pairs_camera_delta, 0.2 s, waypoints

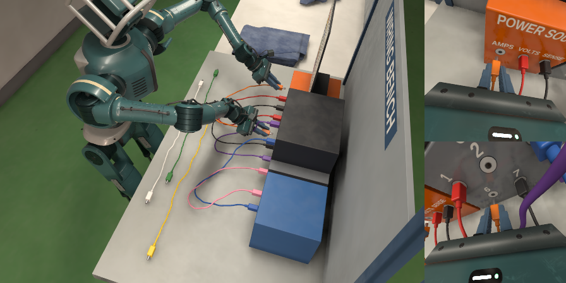R 214 -42 1493, 79 41 45, -29 90 -32, 17. L 285 -248 1624, 73 59 35, -29 73 -62, 17. Base. Camera 1166, 3 -65 -76

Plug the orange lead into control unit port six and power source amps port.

R: position x=+3 y=+3 z=+2 rotation rx=+0.1 ry=+0.1 rz=-0.1 grip=-17 | L: position x=+3 y=+6 z=-2 rotation rx=-0.1 ry=+0.5 rz=+0.5 grip=-16 | base forward=+0 left=+0 turn_left=+0.0
